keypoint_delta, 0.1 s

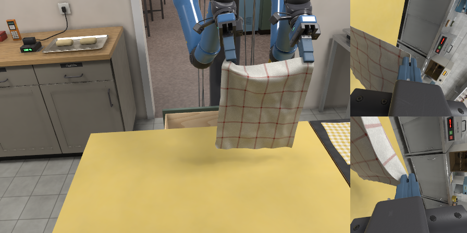R 135 360 856, 1 58 -81, -11 -81 -58, 3. L 357 380 854, -5 58 -81, 7 -81 -58, 2. Base. Camera 1547, -4 54 84, 100 7 0

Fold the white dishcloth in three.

R501510500495501500499493495 L499493499508501501510494496 B500500500
